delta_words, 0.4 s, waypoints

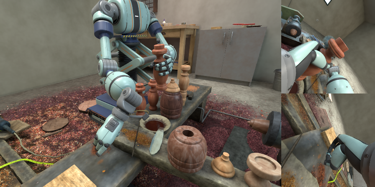R -149 383 394, -43 88 18, -37 1 -93, 2, tips 18 34 106, 18 58 108, 7 44 66, -10 41 58. L 57 118 590, -71 19 -68, -70 -2 72, 9, tips 17 -35 125, 21 -61 125, 5 -56 120, -15 -75 123. Camera 722, -1 38 93, 100 3 0

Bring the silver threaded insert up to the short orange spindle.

R right 2 up 64 away 10 ccw 5 tipright 13 close 2t501504499i501496498m500500499r500499500 L up 1 tipaway 0 close 8t497477492i500505499m500505497r501507499
